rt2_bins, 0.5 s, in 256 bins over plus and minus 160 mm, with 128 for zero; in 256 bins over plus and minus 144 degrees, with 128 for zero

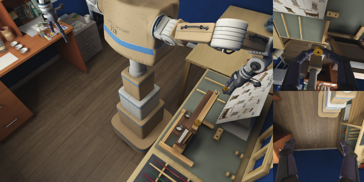R 337 -231 542, 0 0 -100, 0 100 0, 126, tips 0 -74 146, 0 74 147. L -58 578 346, -1 -27 -96, 96 27 -9, 21, tips 0 18 145, 0 -19 146. Base. Camera 643 674 1100, -41 -46 -79, -68 73 -6

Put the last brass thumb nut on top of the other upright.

0 128 128 128 128 128 128 0 128 128 128 128 128 128 180 118 197 127 128 141 242 128 128 128 128 128 128 128 128 128
